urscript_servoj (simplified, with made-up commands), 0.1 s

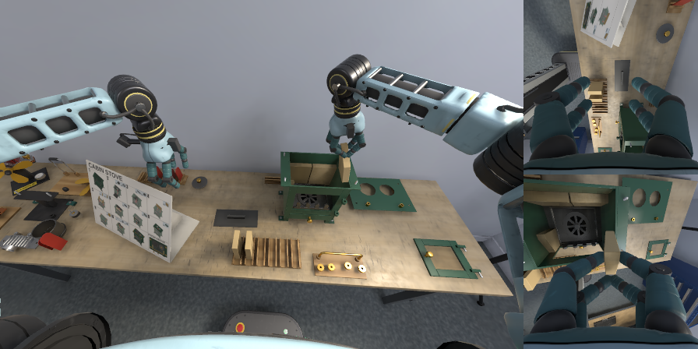R joints 99 29 -98 74 -94 100 -47, 564 -220 399, 0 -29 -96, 0 -96 29, 13, tips 19 -13 130, 19 16 131, -19 5 128, -19 -4 127. L joints 107 62 -104 109 -83 88 45, 454 269 386, 0 0 -100, 100 0 0, 55, tips 18 36 131, 19 -35 131, -19 -36 131, -19 36 131. Torso joints 851. Base. Camera 132 5 786, 64 4 -77, 6 -100 0
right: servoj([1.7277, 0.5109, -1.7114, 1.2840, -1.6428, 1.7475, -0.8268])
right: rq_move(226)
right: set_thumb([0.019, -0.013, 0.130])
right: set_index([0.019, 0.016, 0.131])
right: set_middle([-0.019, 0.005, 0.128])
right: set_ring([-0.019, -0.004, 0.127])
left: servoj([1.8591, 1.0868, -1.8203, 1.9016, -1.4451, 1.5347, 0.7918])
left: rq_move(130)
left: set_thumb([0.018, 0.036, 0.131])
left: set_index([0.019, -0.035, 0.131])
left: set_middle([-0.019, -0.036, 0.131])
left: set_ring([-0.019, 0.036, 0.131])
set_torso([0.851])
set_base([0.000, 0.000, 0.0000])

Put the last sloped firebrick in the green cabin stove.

right: servoj([1.6882, 0.4758, -1.7370, 1.2384, -1.6561, 1.7401, -0.8384])
right: rq_move(255)
right: set_thumb([0.019, 0.013, 0.116])
right: set_index([0.019, -0.026, 0.100])
right: set_middle([-0.019, -0.025, 0.104])
right: set_ring([-0.019, 0.026, 0.104])
left: servoj([1.8587, 1.0862, -1.8204, 1.9001, -1.4450, 1.5344, 0.7908])
left: rq_move(131)
left: set_thumb([0.018, 0.035, 0.131])
set_base([0.000, 0.000, 0.0001])
